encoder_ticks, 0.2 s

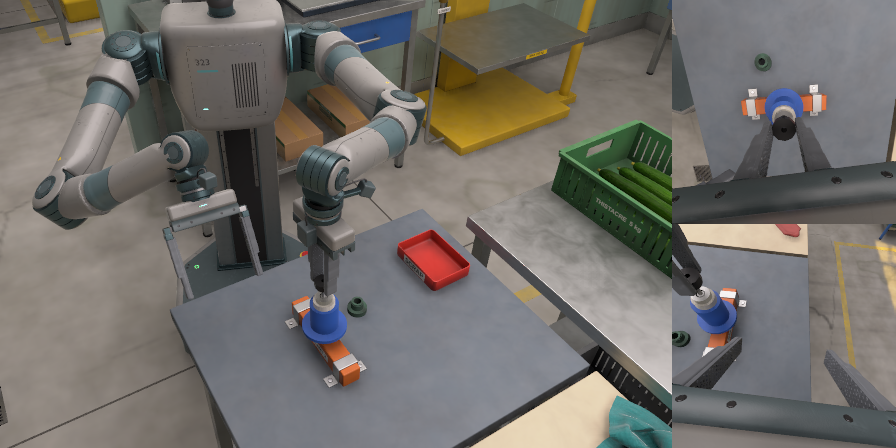R joints 71 20 -55 106 -133 99 48, 714 -36 182, 56 18 -81, 30 -95 0, 128. L joints 93 19 -76 61 -95 104 158, 757 153 197, 0 0 -100, 90 44 0, 35. Torso joints 650. Base. Camera 1549 45 1049, -74 12 -66, 16 99 1
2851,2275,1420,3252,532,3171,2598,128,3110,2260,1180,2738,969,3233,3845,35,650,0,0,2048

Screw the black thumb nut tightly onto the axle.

2851,2275,1420,3252,532,3171,2598,128,3105,2264,1179,2745,967,3228,3848,23,650,0,0,2048
